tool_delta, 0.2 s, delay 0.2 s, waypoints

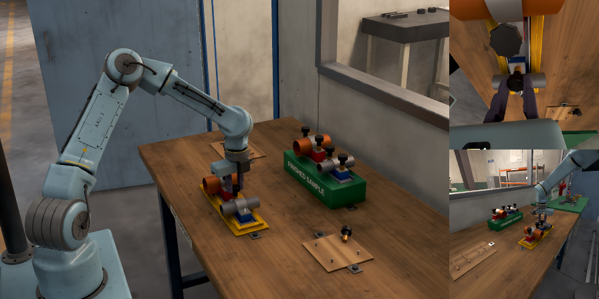R 2 686 1273, 0 100 0, 87 0 49, 24. Base. Camera 774, -2 41 91, 100 6 0

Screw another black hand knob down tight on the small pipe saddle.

R490495498500500604490 B500500500
